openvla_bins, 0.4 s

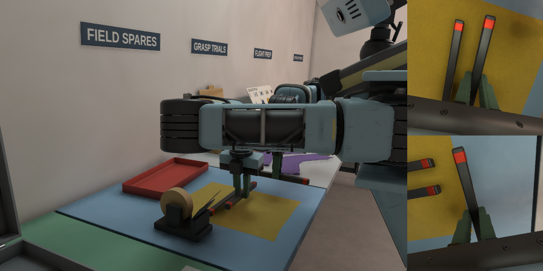R 227 118 1061, -3 98 22, 44 -18 88, 15. L 108 160 958, 6 93 36, 87 12 -47, 15. Base. Camera 1199, 4 -98 -21

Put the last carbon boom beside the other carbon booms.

128 128 128 128 128 128 21 128 145 132 128 127 127 69 128 128 128
